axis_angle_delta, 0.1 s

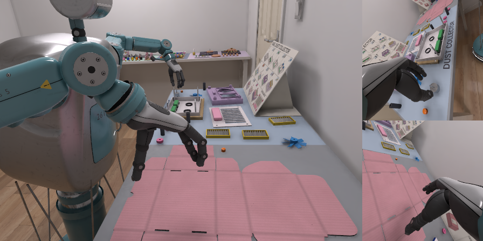R 429 -338 167, 0 0 -100, 87 50 0, 96, tips 15 -12 123, 21 106 124, 4 106 125. L 310 619 65, 0 -1 -100, -71 70 -1, 41, tips 15 -19 124, 23 -75 126, 7 -75 125. Base. Camera 513 -720 418, -13 91 -39, 99 11 -6

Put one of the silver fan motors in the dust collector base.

right position: 0.0 0.0 0.0
left position: 0.1 -0.1 -0.1; rotation: 0.88 -0.36 -0.31 0.2; gripper: 4.2; thumb: 0.0 0.1 0.0; index: 0.0 0.0 0.0; middle: 0.0 -0.1 0.0
base: 0.0 0.0 0.0
